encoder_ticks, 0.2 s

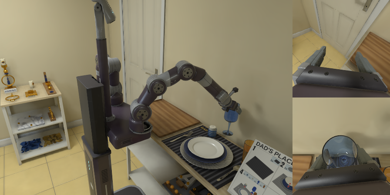R joints 21 31 20 81 86 23 73, 652 -326 1065, 76 12 -64, 16 -99 0, 80. L joints 91 -5 82 92 -66 -54 -165, 220 527 946, 73 45 -51, 54 -84 3, 94. Torso joints 735. Base. Camera -439 -1069 1674, 47 78 -40, 86 -52 0
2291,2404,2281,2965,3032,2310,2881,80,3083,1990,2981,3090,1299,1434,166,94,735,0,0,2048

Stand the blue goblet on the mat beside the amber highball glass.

2355,2462,2273,2911,3033,2308,2881,70,3082,1989,2981,3090,1300,1435,165,94,735,0,0,2048
